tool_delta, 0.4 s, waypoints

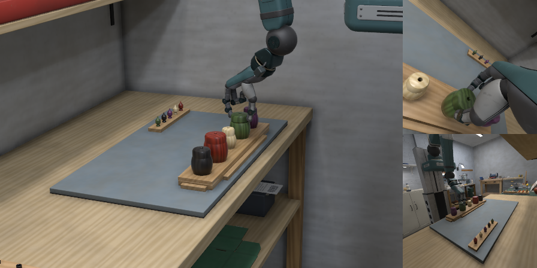R 90 526 1677, 0 100 0, -79 0 61, 27, tips 15 18 124, 15 75 125, 7 44 63. Base. Camera 623, -1 33 95, 100 2 0

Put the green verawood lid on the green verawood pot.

R500500502500500499509t500493500i500507500m500499505 B500500500
